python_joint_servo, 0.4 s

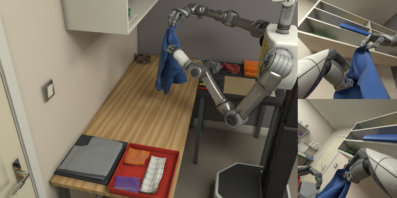R joints 55 69 -33 117 100 -23 -6, 666 -140 602, 39 66 -64, 33 55 76, 0, tips 17 42 134, 26 56 136, 2 53 135, -11 44 128. L joints 20 -2 -28 112 -11 -22 54, 645 -58 465, 60 -77 -21, -56 -21 -80, 34, tips 14 -26 134, 25 -76 136, 6 -76 135, -11 -77 132. Torso joints 858. Base. Camera 378 1663 1195, 20 -83 -53, -97 -24 0
right.servo_j([0.969, 1.205, -0.574, 2.034, 1.743, -0.404, -0.109])
right.gripper.move(0.000)
right.move_thumb(0.017, 0.042, 0.134)
right.move_index(0.026, 0.056, 0.136)
right.move_middle(0.002, 0.053, 0.135)
right.move_ring(-0.011, 0.044, 0.128)
left.servo_j([0.341, -0.030, -0.488, 1.961, -0.200, -0.376, 0.939])
left.gripper.move(0.034)
left.move_thumb(0.014, -0.026, 0.134)
left.move_index(0.025, -0.076, 0.136)
left.move_middle(0.006, -0.076, 0.135)
left.move_ring(-0.011, -0.077, 0.132)
torso.move(0.858)
base.move(0.000, 0.000, 0.000)

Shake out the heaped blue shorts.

right.servo_j([0.967, 1.206, -0.573, 2.034, 1.746, -0.405, -0.112])
right.move_thumb(0.023, 0.084, 0.109)
right.move_index(0.018, 0.028, 0.121)
right.move_middle(0.006, 0.041, 0.128)
right.move_ring(-0.011, 0.047, 0.129)
left.servo_j([0.343, -0.041, -0.494, 1.961, -0.275, -0.413, 1.042])
left.gripper.move(0.031)
left.move_thumb(0.014, -0.028, 0.134)
left.move_index(0.025, -0.074, 0.135)
left.move_middle(0.006, -0.075, 0.135)
left.move_ring(-0.011, -0.076, 0.132)
